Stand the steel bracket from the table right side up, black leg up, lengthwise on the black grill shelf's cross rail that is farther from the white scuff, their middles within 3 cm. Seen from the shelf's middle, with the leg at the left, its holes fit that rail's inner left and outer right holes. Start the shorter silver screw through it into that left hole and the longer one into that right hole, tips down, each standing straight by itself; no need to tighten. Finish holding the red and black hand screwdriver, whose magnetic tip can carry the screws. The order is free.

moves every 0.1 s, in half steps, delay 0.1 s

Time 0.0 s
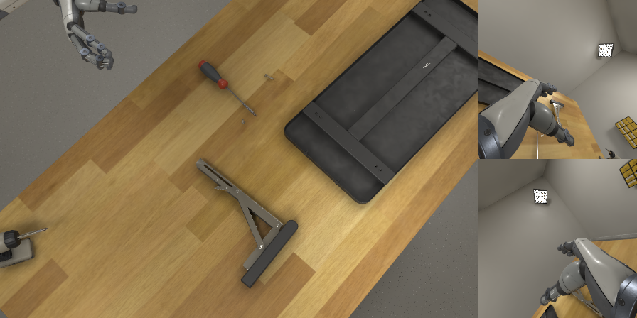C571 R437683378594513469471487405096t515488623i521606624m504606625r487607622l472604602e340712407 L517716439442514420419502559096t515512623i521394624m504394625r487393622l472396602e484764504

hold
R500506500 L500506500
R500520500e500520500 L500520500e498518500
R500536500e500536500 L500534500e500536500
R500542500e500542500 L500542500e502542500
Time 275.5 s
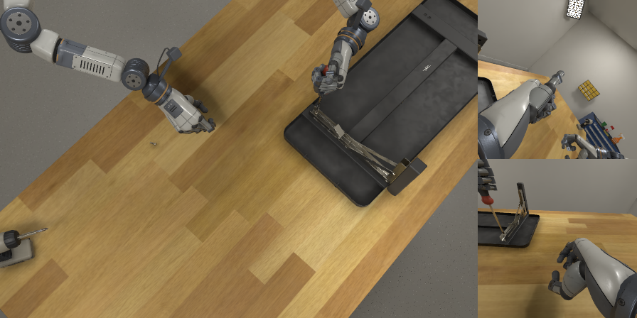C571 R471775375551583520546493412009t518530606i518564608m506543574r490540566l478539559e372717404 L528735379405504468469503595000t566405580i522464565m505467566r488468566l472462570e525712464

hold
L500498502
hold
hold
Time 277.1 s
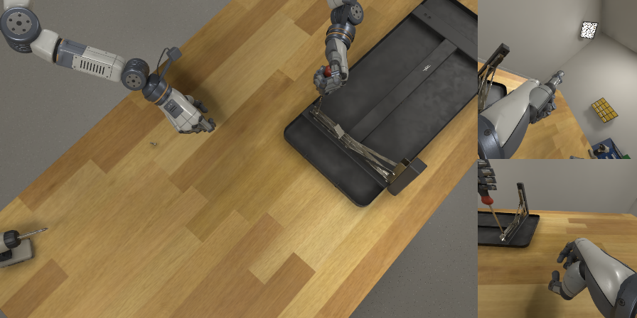C571 R471775375551583520546493412009t518530606i518564608m506543574r490540566l478539559e372717404 L530735376417504444444502583000t566405580i522464565m505467566r488468566l472462570e526705472

L505498493500480500500
L505500495500480500500
L505502495500482500500
hold
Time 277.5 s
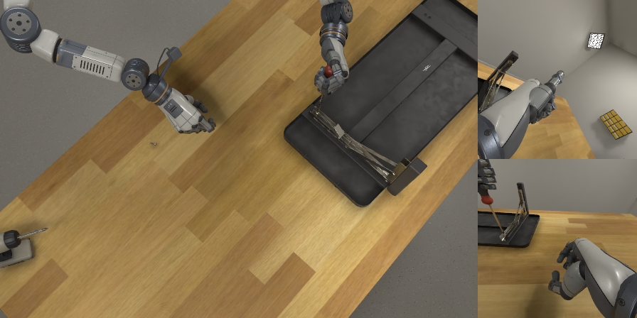C571 R471775375551583520546493412009t518530606i518564608m506543574r490540566l478539559e372717404 L532735374426504432433503574000t566405580i522464565m505467566r488468566l472462570e526702475

hold
hold
L504498497500492500500
L505498495500484500500
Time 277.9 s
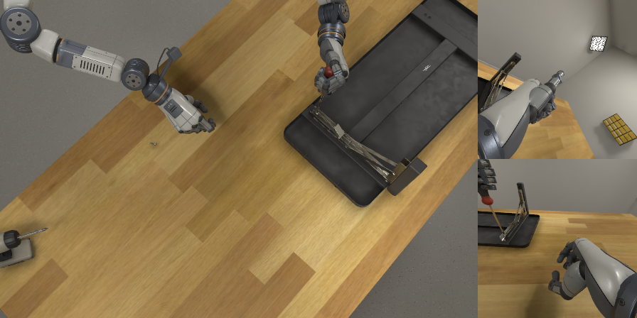C571 R471775375551583520546493412009t518530606i518564608m506543574r490540566l478539559e372717404 L532735373429504430430503572000t566405580i522464565m505467566r488468566l472462570e526701475

L505498495500480500500
L505500495500480500500
L505500495500482500500
L506500497502482500500
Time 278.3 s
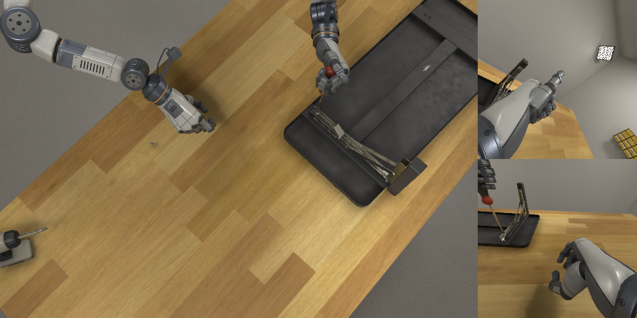C571 R471775375551583520546493412009t518530606i518564608m506543574r490540566l478539559e372717404 L534735372440504420420503561000t566405580i522464565m505467566r488468566l472462570e526700477

L506500497502480500500
L508500497500480500500
L507500495500482500500
L507500495500482500500
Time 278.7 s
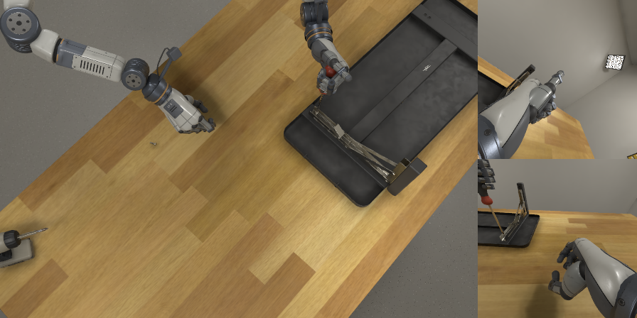C571 R471775375551583520546493412009t518530606i518564608m506543574r490540566l478539559e372717404 L536735371452504412412503548000t566405580i522464565m505467566r488468566l472462570e526699478

L506500497500482500500
L506500497500482500500
L504500497500488500500
L502500500
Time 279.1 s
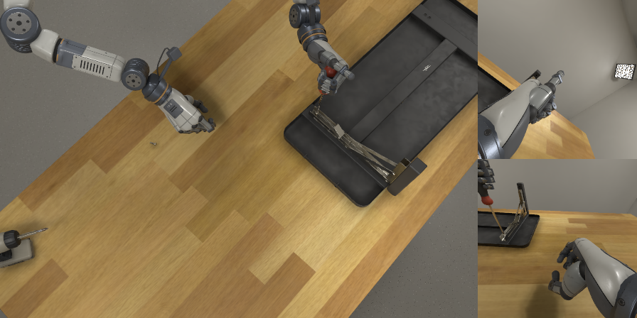C571 R471775375551583520546493412009t518530606i518564608m506543574r490540566l478539559e372717404 L538735370464504407407503536000t566405580i522464565m505467566r488468566l472462570e526699477

hold
hold
L504500499500492500500
L508500497500484500500
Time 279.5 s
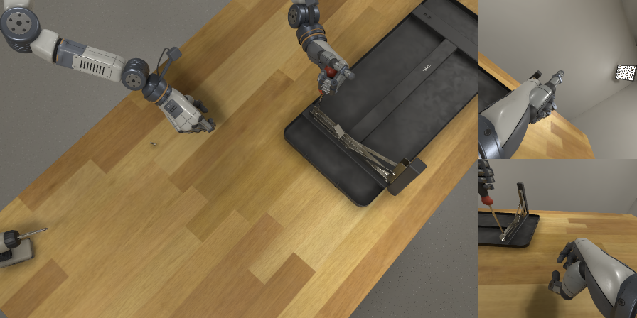C571 R471775375551583520546493412009t518530606i518564608m506543574r490540566l478539559e372717404 L538735370465504406406503535000t566405580i522464565m505467566r488468566l472462570e526699477

L508500497500482500500
L508500499500480500500
L508500499500480500500
L508500499500482500500
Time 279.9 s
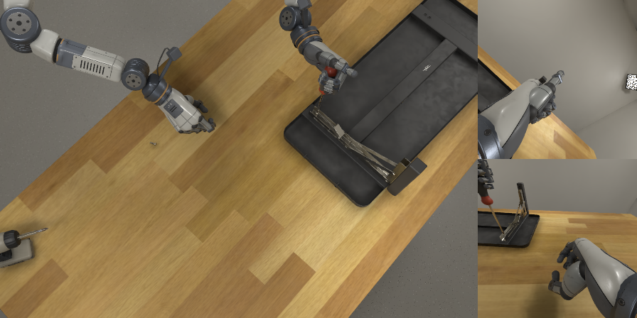C571 R471775375551583520546493412009t518530606i518564608m506543574r490540566l478539559e372717404 L540735369479503402402503521000t566405580i522464565m505467566r488468566l472462570e526700476

L508500499500482500500
L508500499500480500500
L508500501500480500500
L508500501500482502500
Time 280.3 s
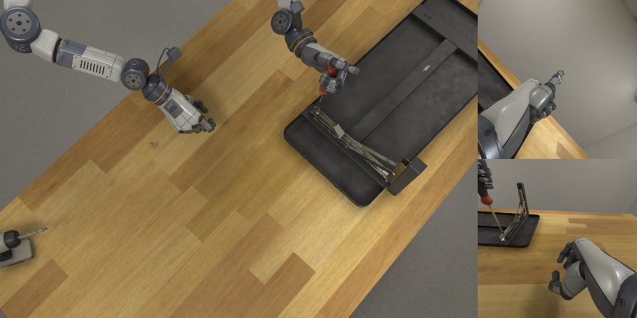C571 R471775375551583520546493412009t518530606i518564608m506543574r490540566l478539559e372717404 L543735369495504400400503505000t566405580i522464565m505467566r488468566l472462570e526703474

L508500499500482502500
L508500499500482500500
hold
L502500502500496500500
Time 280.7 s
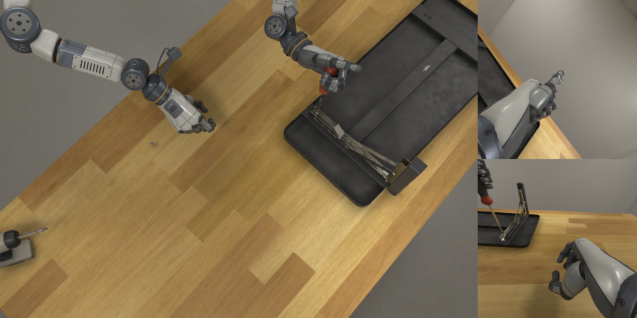C571 R471775375551583520546493412009t518530606i518564608m506543574r490540566l478539559e372717404 L545735369507504400400502494000t566405580i522464565m505467566r488468566l472462570e526705472

hold
hold
L504500499500492500500
L506500499500484500500
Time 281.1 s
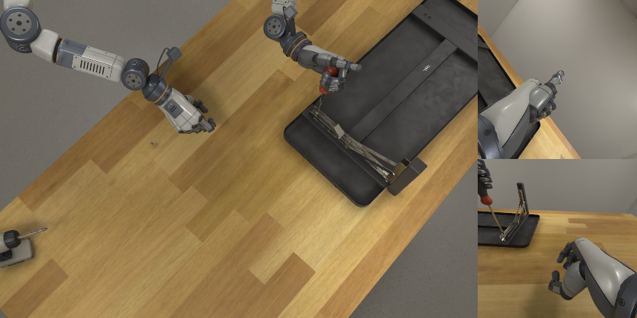C571 R471775375551583520546493412009t518530606i518564608m506543574r490540566l478539559e372717404 L545735369508504400400502492000t566405580i522464565m505467566r488468566l472462570e526705472

L508500501500482500500
L508500501500482500500
L508500501500480500500
L508500501500480500500m500496493
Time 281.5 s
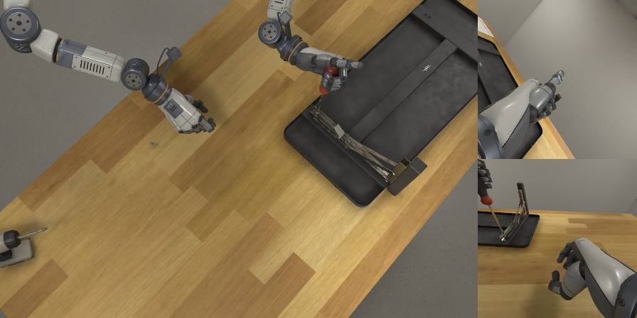C571 R471775375551583520546493412009t518530606i518564608m506543574r490540566l478539559e372717404 L548735369524504403403502476000t566405580i522464565m505467566r488468566l472462570e526709467

L508500501500482500500e497510480
L506500501500484500500e495516485
L506500501500484500500
L509502503500482500500e494530491
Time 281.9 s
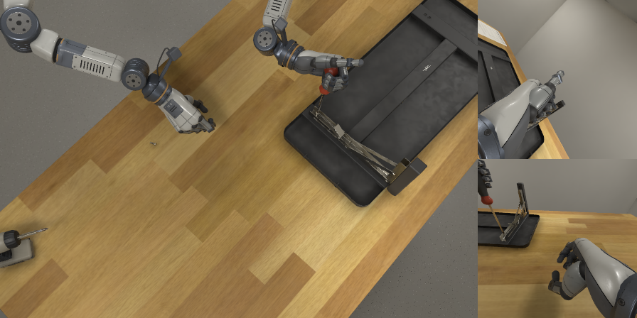C571 R471775375551583520546493412009t518530606i518564608m506543574r490540566l478539559e372717404 L550735370536504407407502464000t566405580i522464565m505467566r488468566l472462570e525713464

L507500503500482500500e492534489
R500500500 L509500505500480500500
L507500503500486500500
hold
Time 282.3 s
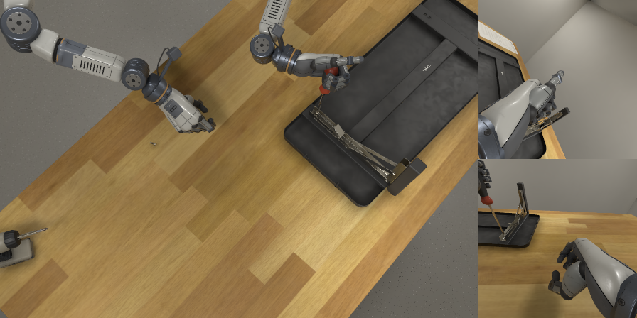C571 R471775375551583520546493412009t518530606i518564608m506543574r490540566l478539559e372717404 L552735371548504412412502452000t566405580i522464565m505467566r488468566l472462570e523718462

hold
hold
hold
L498502498498504498500
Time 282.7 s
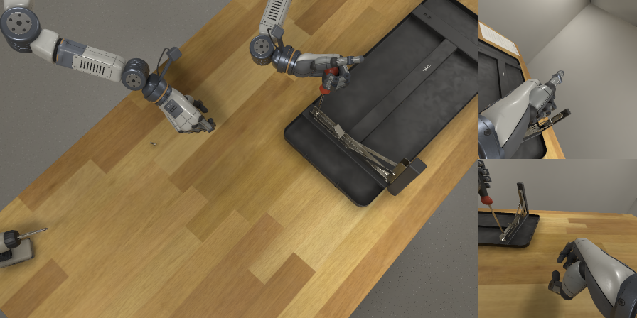C571 R471775375551583520546493412009t518530606i518564608m506543574r490540566l478539559e372717404 L552735371548504413412502452000t566405580i522464565m505467566r488468566l472462570e523718461

L493504497498512498500
L491504497500520500500l500500498
L491504497500522500500
L489504496500524500500
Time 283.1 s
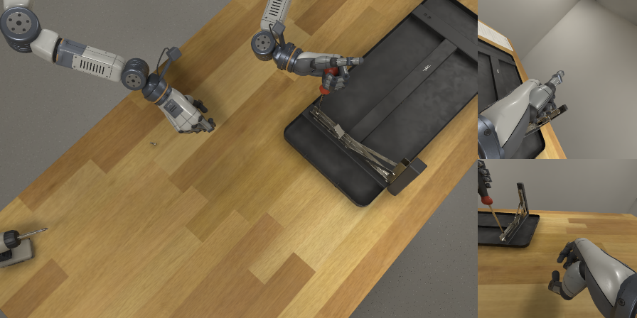C571 R471775376551583520546493412009t518530606i518564608m506543574r490540566l478539559e372717404 L551735370539503408408502461000t566405580i522464565m505467566r488468566l472462570e524716463

L489504496500524500500
L489504498500524500500
L491504497500522500500
L489504498500522500500
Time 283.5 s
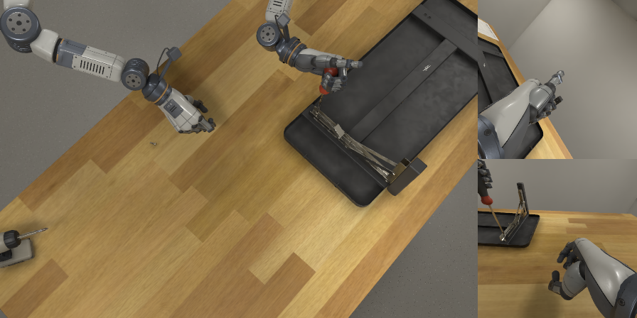C571 R471775375551583520546493412009t518530606i518564608m506543574r490540566l478539559e372717404 L548735369523504403403503477000t566405580i522464565m505467566r488468566l472462570e526711468

L489504498500524500500
L490504500500524500500
L490504500500524500500
L490504500498524500500
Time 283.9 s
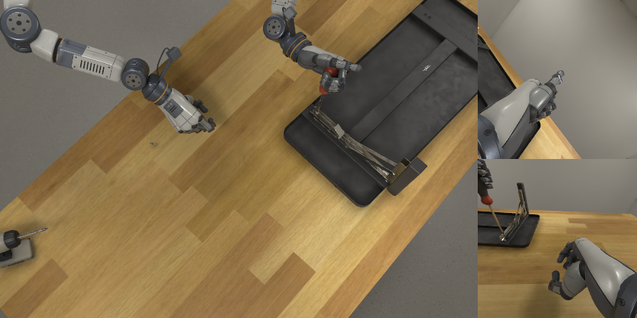C571 R471775375551583520546493412009t518530606i518564608m506543574r490540566l478539559e372717404 L545735369506504400400503494000t566405580i522464565m505467566r488468566l472462570e526705471

L490502502498522500500
L490502502500522500500
L490502500500522500500
L490502500498524500500
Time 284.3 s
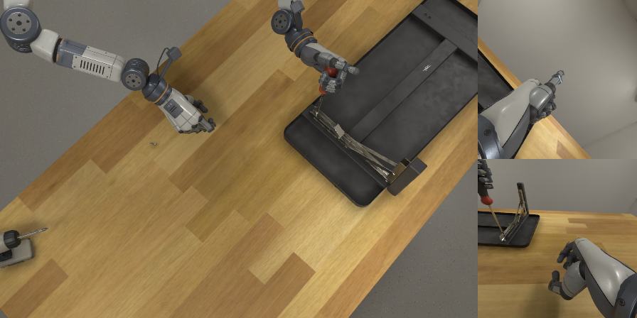C571 R471775375551583520546493412009t518530606i518564608m506543574r490540566l478539559e372717404 L542735369489504401401503511000t566405580i522464565m505467566r488468566l472462570e526701474

L490502502498524500500
L490502504500522500500
L492502503500522500500
L492502501500522500500
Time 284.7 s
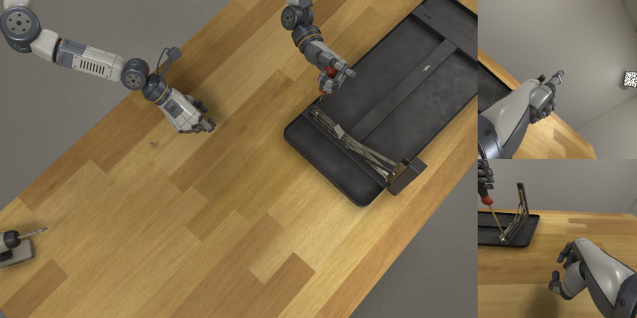C571 R471775375551583520546493412009t518530606i518564608m506543574r490540566l478539559e372717404 L539735369472504404404503528000t566405580i522464565m505467566r488468566l472462570e526698475

L494502501
hold
hold
hold
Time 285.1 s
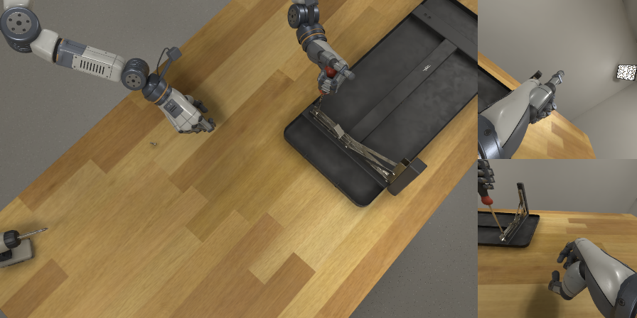C571 R471775375551583520546493412009t518530606i518564608m506543574r490540566l478539559e372717404 L538735370465504407407503535000t566405580i522464565m505467566r488468566l472462570e526697476

L498502500498506500500
L496502499498510500500
L494502501498514500500
L492502501498520500500
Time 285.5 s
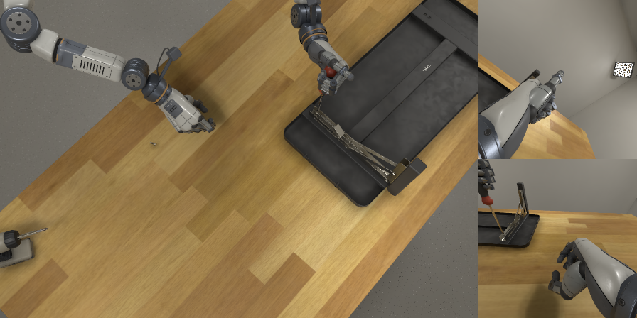C571 R471775375551583520546493412009t518530606i518564608m506543574r490540566l478539559e372717404 L537735370458504409409503542000t566405580i522464565m505467566r488468566l472462570e526697476

L492502503500522500500
L490502504500520502500
L491502506498520502500
L493502505498522500500
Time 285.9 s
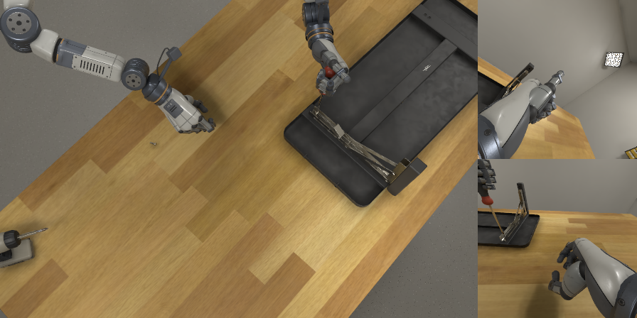C571 R471775375551583520546493412009t518530606i518564608m506543574r490540566l478539559e372717404 L535735371446504416416502554000t566405580i522464565m505467566r488468566l472462570e526697476

L492502503498522500500
L492500503498522500500
L493500505498522500500
L493500505498520500500
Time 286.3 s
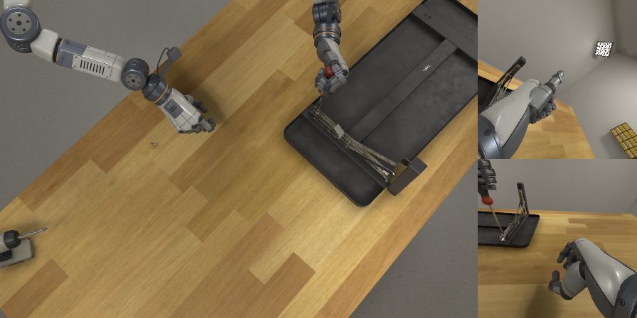C571 R471775375551583520546493412009t518530606i518564608m506543574r490540566l478539559e372717404 L533735373433505426426503567000t566405580i522464565m505467566r488468566l472462570e526698475

L493500505498520500500
L493500505498522500500
L493500505498522502500
L493500507500522502500
